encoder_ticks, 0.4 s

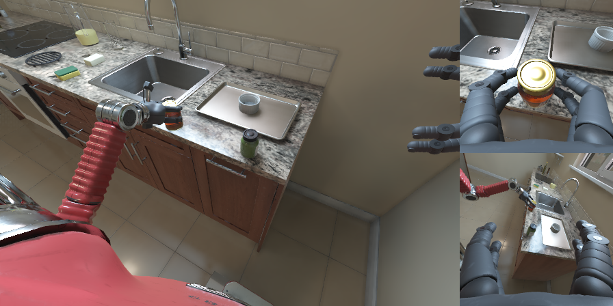R joints 49 42 -19 116 -72 73 -138, 456 -102 352, 12 93 -34, 93 1 36, 126, tips 18 -74 147, 18 74 147, -18 74 147, -18 -74 147. L joints -4 28 26 117 32 -64 90, 511 515 76, 83 14 -54, 16 -99 0, 59, tips 18 38 147, 18 -38 146, -18 -40 147, -18 40 147. Torso joints 507. Camera 90 37 519, 58 32 -75, 48 -88 0
2608,2531,1831,3366,1232,2878,478,126,18,-74,147,18,74,147,-18,74,147,-18,-74,147,2008,2366,2348,3381,2412,1324,3074,59,18,38,147,18,-38,146,-18,-40,147,-18,40,147,507

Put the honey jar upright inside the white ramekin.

2608,2531,1831,3366,1232,2878,478,126,18,-74,147,18,74,147,-18,74,147,-18,-74,147,2008,2366,2348,3381,2412,1324,3074,38,18,24,144,18,-17,143,-18,-18,143,-18,18,143,507
